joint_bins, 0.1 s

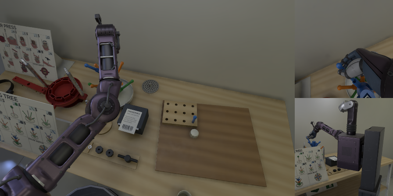R joints 79 50 -47 52 67 -74 85, 662 -407 271, 50 62 -61, 36 -78 -51, 7, tips 13 30 105, 20 50 105, 5 50 105, -8 36 47, -18 35 43. Torso joints 650. Base. Camera 12 -483 747, 56 -9 -83, -22 -97 -5

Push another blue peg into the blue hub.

128 128 128 128 128 127 128 0 128 128 128 128 128 128 128 128 128 128 128 128 128 128 128 128 128 128 128
